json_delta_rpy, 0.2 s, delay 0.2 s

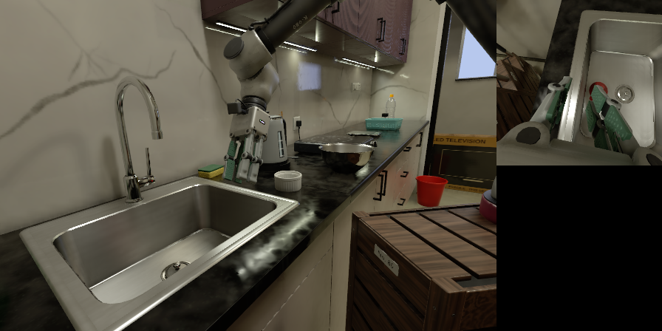R 392 510 299, -44 27 -86, 76 62 -20, 36. Camera -131 533 452, 97 -8 -25, -9 -99 -5

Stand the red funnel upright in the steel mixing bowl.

{"arm": {"position": {"x": 7.2, "y": 18.3, "z": -40.6}, "rotation": {"roll": 0.4, "pitch": -2.8, "yaw": -2.3}}}
